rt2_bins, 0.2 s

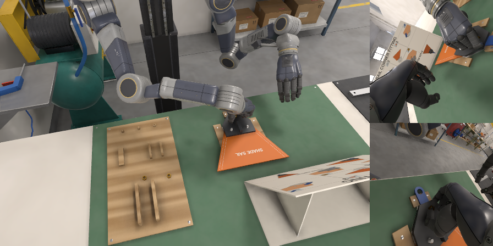R 396 206 12, 0 -1 -100, -62 78 0, 1, tips 18 35 106, 18 59 107, 7 43 71, -10 41 64, -21 40 57. L 400 378 96, 33 18 -93, -83 52 -20, 30, tips 15 -24 125, 21 -69 126, 4 -69 125, -12 -70 122, -27 -72 109. Base. Camera 909 -79 699, -61 11 -78, 22 98 -3

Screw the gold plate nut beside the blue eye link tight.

0 128 127 128 127 128 55 255 127 126 129 128 129 129 128 128 126 128 128 127 128 129 128 128 128 128 128 128 128 176 128 128 128 128 128 128 128 128 128 128 128 128 128 128 128 128 128 128
